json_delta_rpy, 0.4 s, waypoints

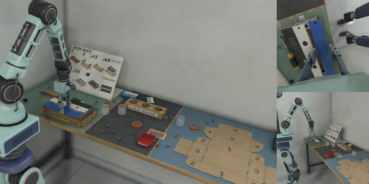R 409 -12 83, 4 0 -100, -100 1 -4, 48. Base. Camera -780 -921 962, 83 33 -45, 41 -91 9

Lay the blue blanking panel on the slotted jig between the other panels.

{"arm": {"position": {"x": -1.3, "y": 14.3, "z": 3.0}, "rotation": {"roll": 0.0, "pitch": -5.2, "yaw": -0.1}}, "base": {"forward": 0.0, "left": -0.1, "turn_left": 0.0}}
